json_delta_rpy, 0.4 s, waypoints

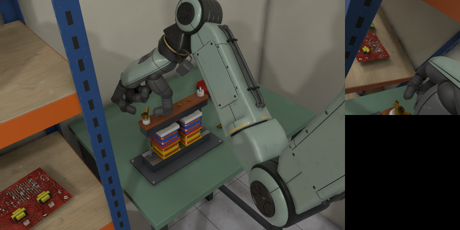R 593 90 971, 0 0 -100, 62 78 0, 24, tips 22 27 129, 23 85 131, 8 54 84, -13 50 74. Base. Camera 2 288 1440, 72 -33 -61, -45 -89 -6

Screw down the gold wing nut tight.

{"arm": {"position": {"x": -3.1, "y": 0.2, "z": 14.7}, "rotation": {"roll": 0.0, "pitch": 0.0, "yaw": -1.2}, "grip": 0.39, "thumb": {"thumb_x": -3.1, "thumb_y": -14.7, "thumb_z": 18.7}, "index": {"index_x": -3.5, "index_y": 15.2, "index_z": 17.8}, "middle": {"middle_x": 0.0, "middle_y": -1.6, "middle_z": 5.5}, "ring": {"ring_x": 0.1, "ring_y": -1.9, "ring_z": 5.4}}, "base": {"forward": 0.1, "left": 0.0, "turn_left": 0.0}}
